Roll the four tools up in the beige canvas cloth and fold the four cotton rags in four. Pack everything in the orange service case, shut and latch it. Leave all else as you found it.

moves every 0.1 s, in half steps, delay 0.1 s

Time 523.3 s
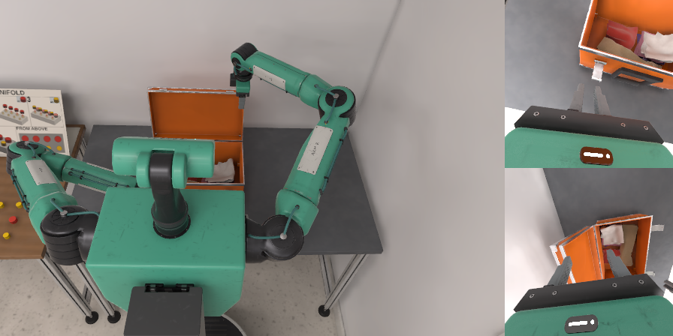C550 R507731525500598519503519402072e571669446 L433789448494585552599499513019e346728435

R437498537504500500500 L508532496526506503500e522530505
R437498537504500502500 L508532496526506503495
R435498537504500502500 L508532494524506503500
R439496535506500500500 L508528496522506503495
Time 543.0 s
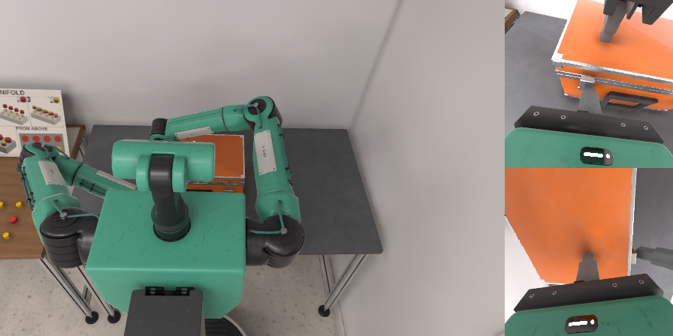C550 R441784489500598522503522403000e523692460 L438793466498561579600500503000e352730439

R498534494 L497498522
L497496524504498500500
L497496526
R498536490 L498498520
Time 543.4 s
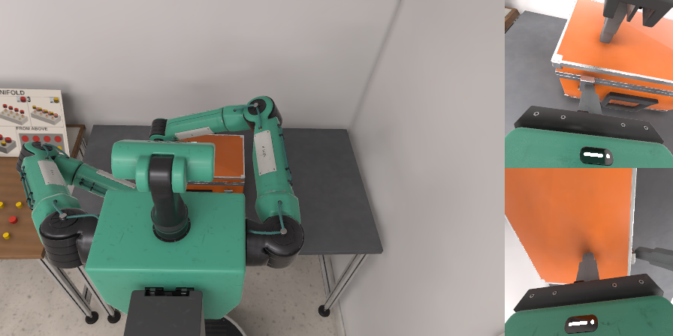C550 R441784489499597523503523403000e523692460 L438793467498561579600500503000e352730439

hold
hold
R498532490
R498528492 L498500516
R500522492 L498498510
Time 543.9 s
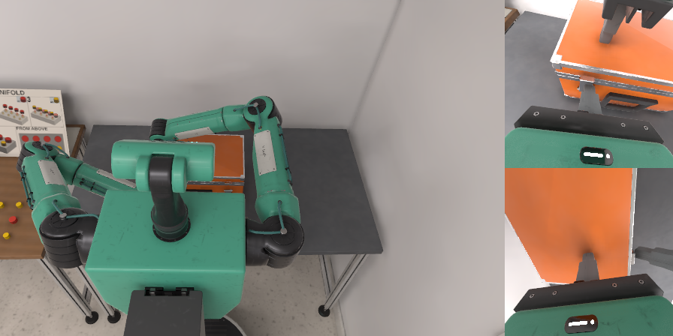C550 R441784489499597523503523403000e523692460 L438793467498561579600500503000e352730439

R502514492 L498498504
R502506494496500500500 L500498498
R504498494 L502498490
R508492496 L506500480e508500506
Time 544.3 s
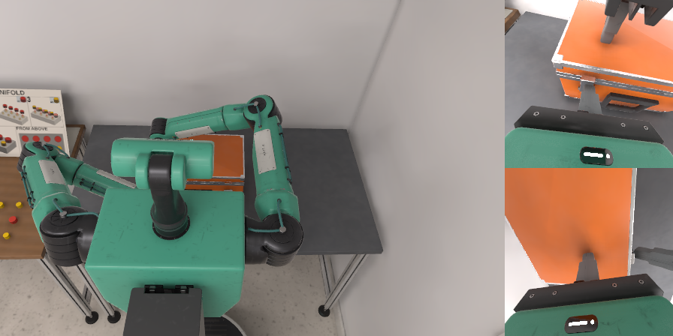C550 R441784489500598521503521402000e524691460 L437793466497560580600500503000e353731439

R516486496 L511502472e514506506
R526486499 L525504469
R536490499 L535512465500502500500
R542496499 L541516463
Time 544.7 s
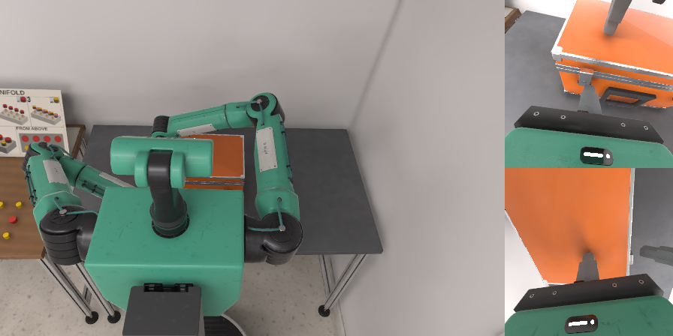C550 R443782489500598521503521402000e527689460 L439794462497560580600500504000e356733440

R544496501 L543518461
R544496501e534490499 L547516463e556536513
R548496501 L549514467500502502500e558532513
R556498499 L557516475e562532513
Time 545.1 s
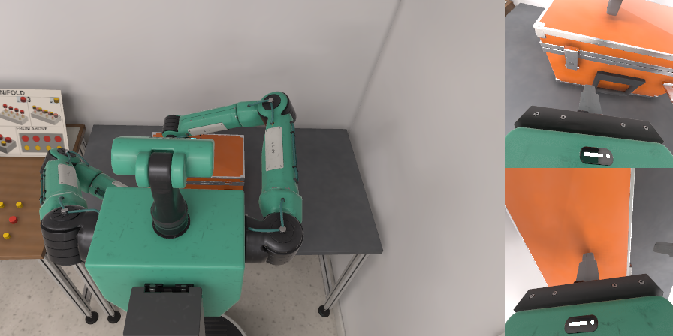C550 R452781489499598521503521402000e535687460 L449798454498560580600499503000e366742443

R562500497 L564514485500502500500e564528511
R568500500 L572512492500504500500e566524510
R570500500 L574512496500504500500e566522508
R570500500 L574512498500504500500e566520506
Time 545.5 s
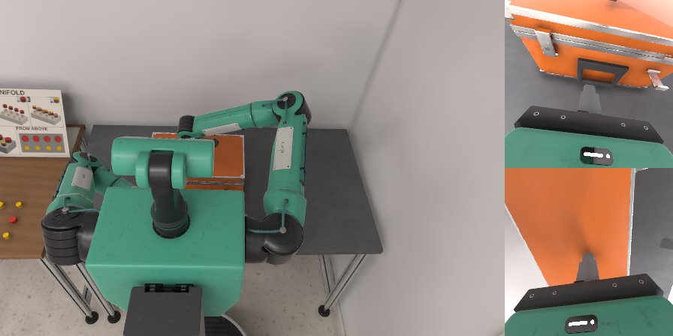C550 R466781490499598521503521402000e547685458 L462801451500560580600500501000e381748445

R568500500 L574512498500504500500e566518504
R566500500 L574510498500504500500e564516501
R568500500 L574512498500504498500e564514499
R566500500 L570512498500504498500e560512497
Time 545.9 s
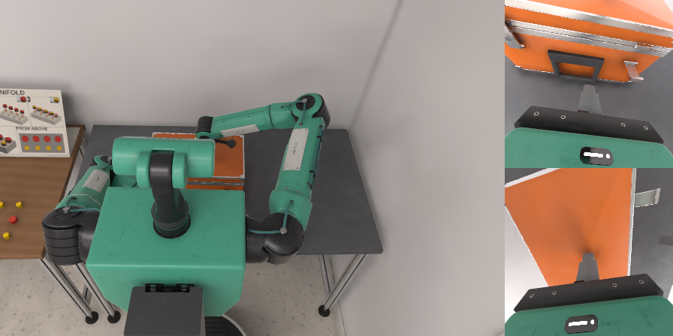C550 R481781490499598521503521402000e560684455 L479804451501560580600500498000e397753446

R562502499 L568508498500504500500e558510495
R550504499 L558506499e548508495
R536506499 L546504501500502500500e538506497
R520508498 L532502503e526502499
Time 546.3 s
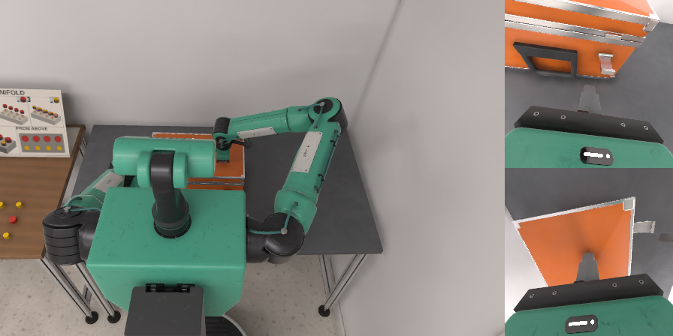C550 R495782491499598521503521402000e571683451 L494806451503560580600500496000e410756445

R508508498 L524500505
R502506498 L514498504
L508498500
R500502500
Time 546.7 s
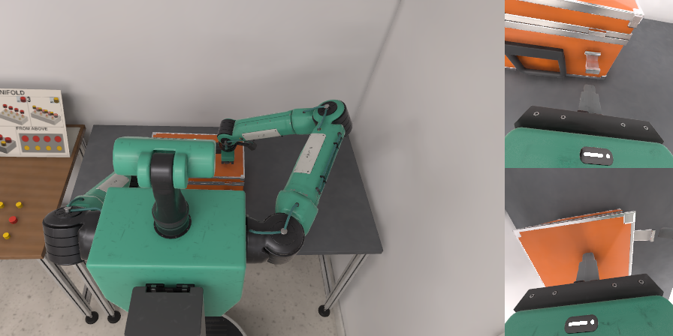C550 R498784491499598521503521402000e574684450 L500807452503560580600500495000e415756444

hold
hold
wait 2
L496498500
hold
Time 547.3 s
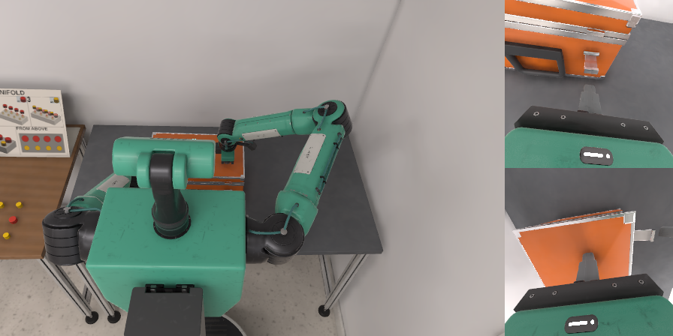C550 R498784491499598520503520402000e574684450 L501807452504560580600500495000e415756444

hold
hold
L498498502
R500504500 L498498508
R500506500 L498498514500498500500
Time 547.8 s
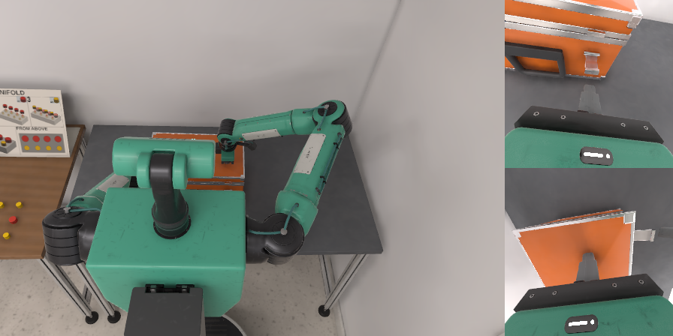C550 R498784491499598520503520402000e574684450 L500807452504560580600500495000e415756444

R500510500 L500498516500496500500
R500512500 L500498516
R502514500 L498496516500498498500
R502518500 L496492514
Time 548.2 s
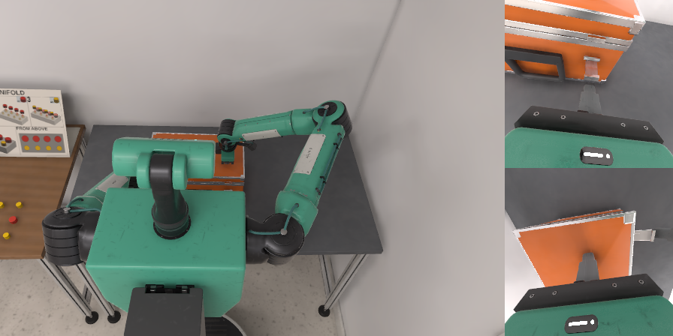C550 R498784491499598521503521402000e574684450 L501806456502560580600500497000e414756445

R502520500 L498488508500498500500e502488508
R502524502 L500484504
R502526502 L502480502
R502528502 L500480506
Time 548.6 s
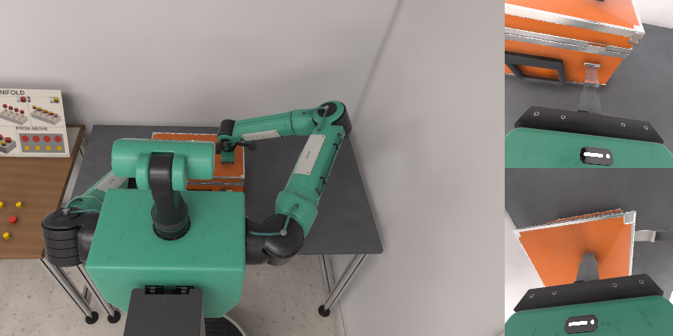C550 R498784491499598521503521402000e574685450 L500804458501560580600500498000e414754446

L498482508
R502530502 L498482510
R502532502 L500482510
L500484510
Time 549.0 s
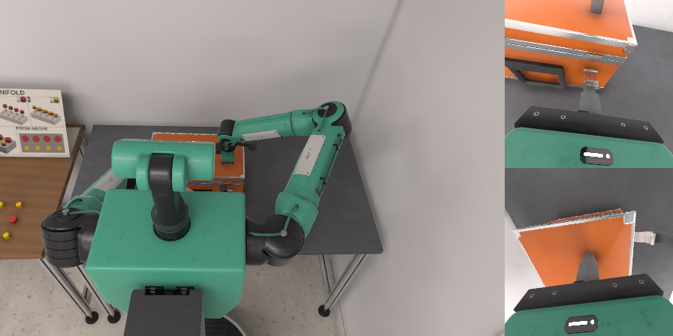C550 R498784491499598521503521402000e574685450 L500800459501560580600500498000e413752447

R502534502 L498486512
L498486514
L500486516
L500488516e498484508
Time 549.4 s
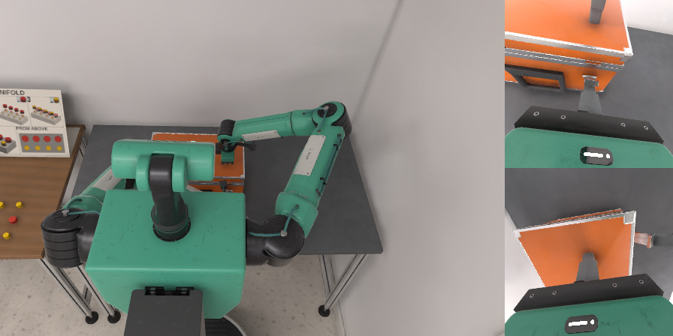C550 R498784491499598521503521402000e574685450 L500796461501560580600500498000e413750448

L498490516
L498492516
L498494518
R502534500 L498494516
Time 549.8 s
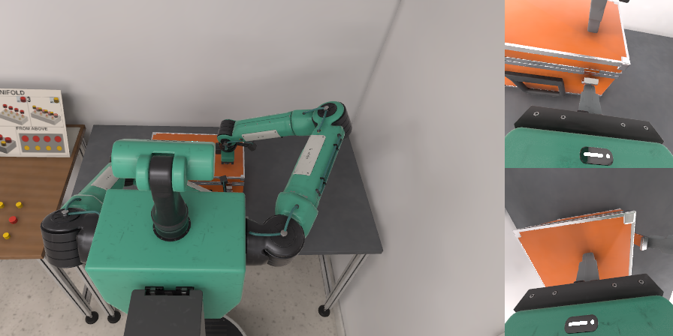C550 R498784491499598521503521402000e574685450 L500794464501560580600500498000e412748449

L498496514
L500498514
R500534498 L500498512
L498498512
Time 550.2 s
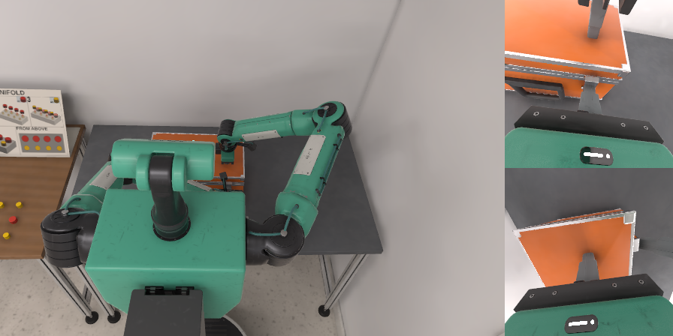C550 R498784491499598521503521402000e574685450 L500793467501560580600500498000e411747450

L498498514
R502534496 L498498518
L498500520
R502534494 L495500522
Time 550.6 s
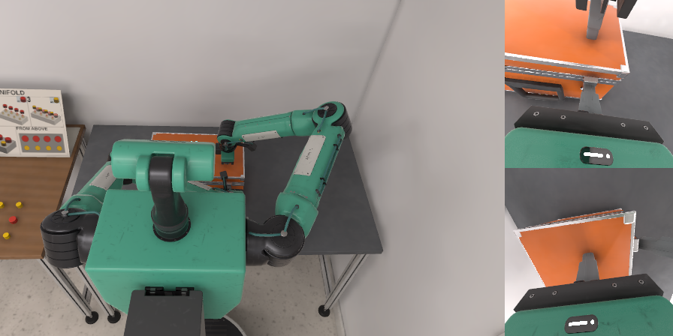C550 R498784491499598522503522403000e574685450 L500793467502561579600500498000e411747450

L495500522
L495500524
L495502524
L495502526504498500500
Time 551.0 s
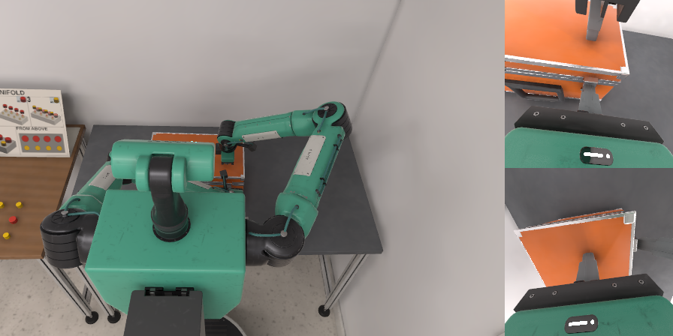C550 R498784491499597523503523403000e574685450 L500793468502561579600500498000e410747450

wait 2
L495502524
hold
R500536490
L495502526
R500538490
R502540490 L495502528
R502542488 L495502530
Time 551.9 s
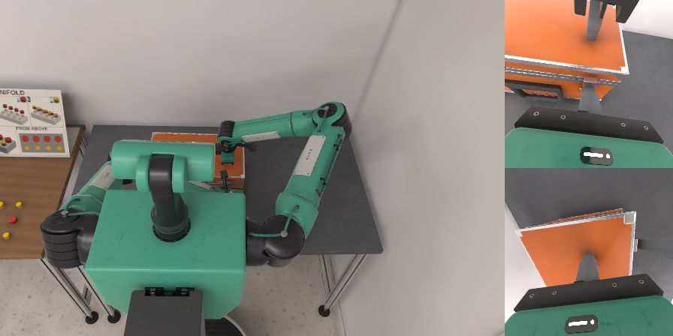C550 R498784491499597524503524403000e574685450 L500793468502561579600500498000e411747450

L493502532
R502544486 L493502536
L493502538e496488506
R500544484
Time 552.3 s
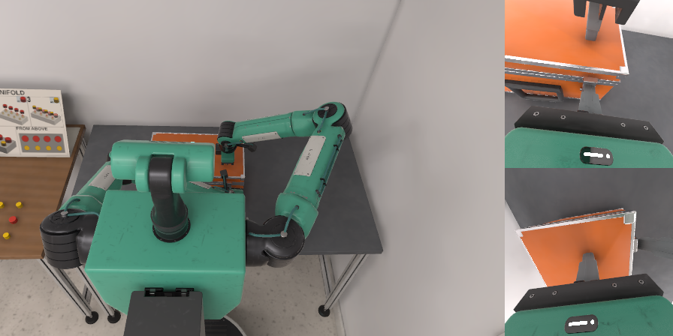C550 R498784491499597525503525403000e574685450 L500793468502561579600500497000e410747450

L493504540
hold
L493502540
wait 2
R502542484 L491502536
R502538484 L491502532
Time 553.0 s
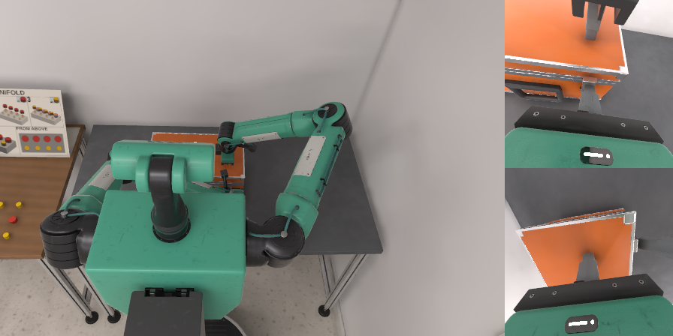C550 R498784491499597525503525403000e574685450 L501793468502562579600500497000e411746450

R502532486 L493502524
R502524488 L496500514
R502516488 L496500504
R502508490 L496500494
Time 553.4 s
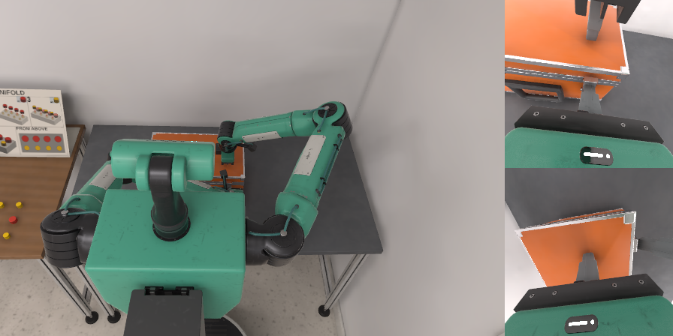C550 R498784491499597524503524403000e574685450 L500793468502561579600500498000e411746450

R502500492 L496500482
R504492494498500500510 L499498472502500500510e506502498
R512478492498500500500 L493496466500500500500
R518466492498500500518e512476488 L483496464498500500525
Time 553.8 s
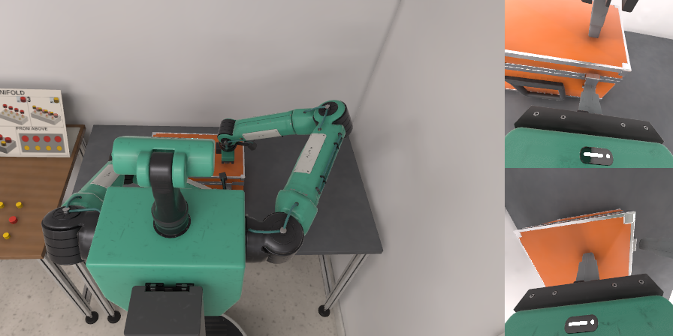C550 R498783491499598521503521402007e575684450 L500793465501560580600500499000e412747449

R522458493496500498500e518474484 L471498463
R526454493496500498515e526480481 L463496463496500500516
R528454493496500500500e533482477 L461498463
R532454491496500500515e533482475 L461498463496500500515
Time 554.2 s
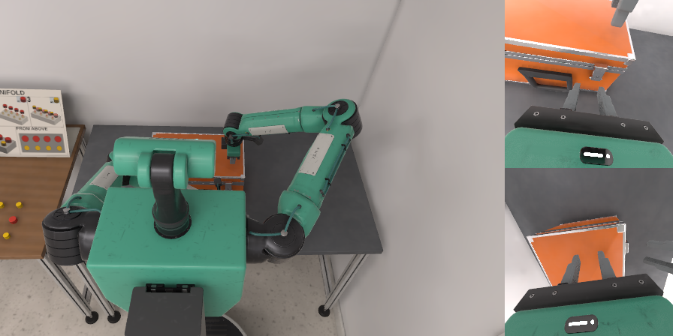C550 R504775489500598519503519402040e580679445 L494792457502562579600500498041e408749449

R538454487494500500500e533482473 L459496463496500500500
R542454485494500500514 L455494467496498502513
R546456481496500498500 L451494469e462500499
R551460477496500498513 L447494473498498500514e458496499
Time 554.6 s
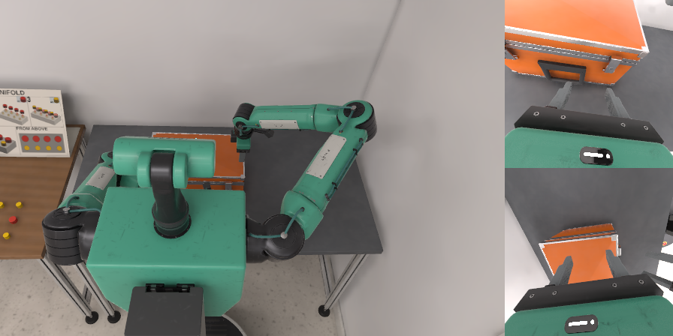C550 R512765487499599515503515401070e589674438 L485791450501564577600500498069e402750448

R553460477494500500500 L447494475498498500500e456498497
R553460477494500500513 L447494473496498500512e456498495
R551460477 L449494473
R546464479496500498504 L453494477498498500505
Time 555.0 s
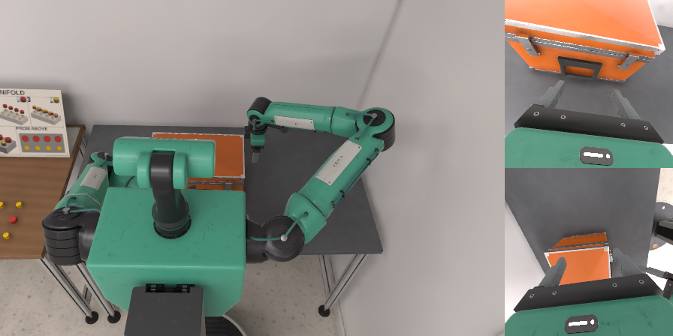C550 R524756483499599511503511401096e599672428 L474790444501566575600500499096e393750447

R534474483 L462496483
R520484490496500500500 L476498489
R508492494 L488500494
R500496498
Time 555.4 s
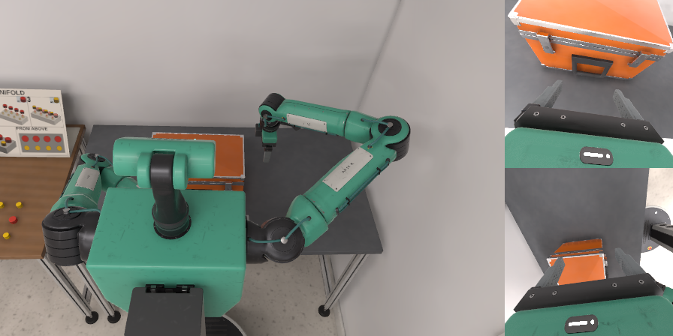C550 R532750480499600509504509400100e606672421 L466789441500567575600500500101e386750446

hold
hold
L498498498
hold
R496498498
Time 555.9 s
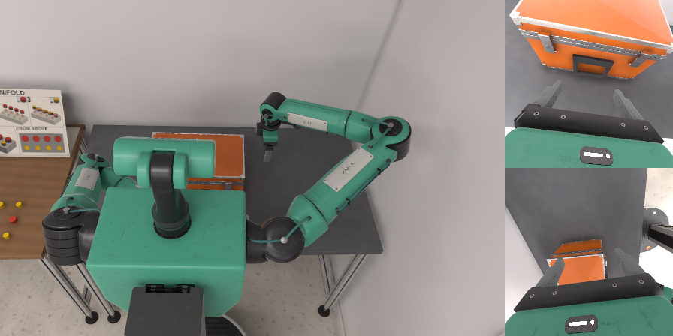C550 R533750480499600508504508400100e606672421 L466789441500567575600500500101e386750446

R494498498
hold
hold
R498498496
hold
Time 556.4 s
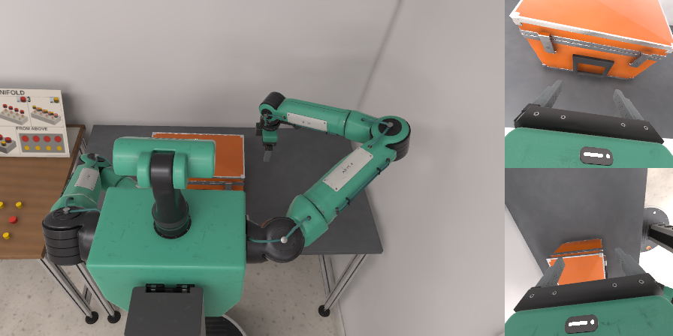C550 R532750480499600508504508400100e605672421 L466789441500567575600500500101e386750446

hold
hold
hold
hold
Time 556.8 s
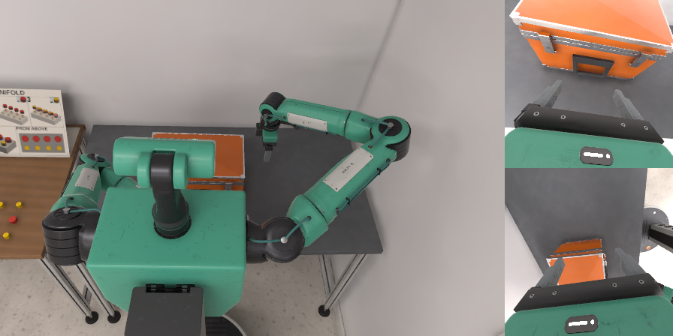C550 R532750479499600508504508400100e606672421 L466789441500567575600500500101e386750446

hold
hold
hold
hold
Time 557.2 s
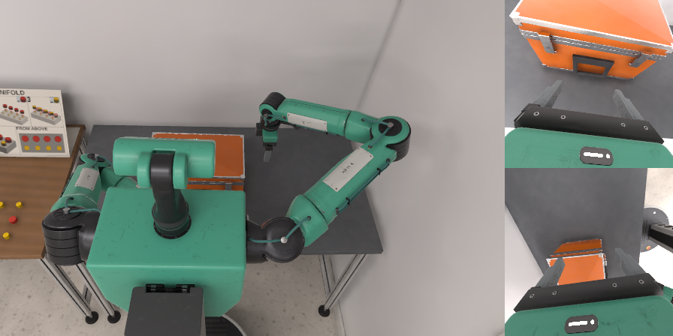C550 R532750479499600508504508400100e606672421 L466789441500567575600500500101e386750446

done
